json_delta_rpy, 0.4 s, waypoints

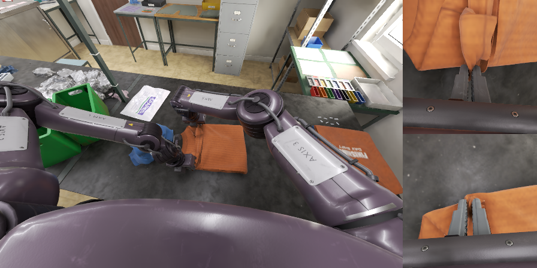R 593 71 40, 37 -17 -91, -7 -99 16, 7. L 336 75 39, 11 -38 -92, -5 -93 37, 4. Base. Head 6 56. Camera 127 10 642, 55 5 -83, 10 -99 0

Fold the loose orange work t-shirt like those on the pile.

{"right": {"position": {"x": 1.0, "y": 1.4, "z": -1.0}, "rotation": {"roll": 0.6, "pitch": 0.8, "yaw": 0.0}, "grip": 0.11}, "left": {"position": {"x": -0.1, "y": 0.6, "z": 0.5}, "grip": 0.11}}
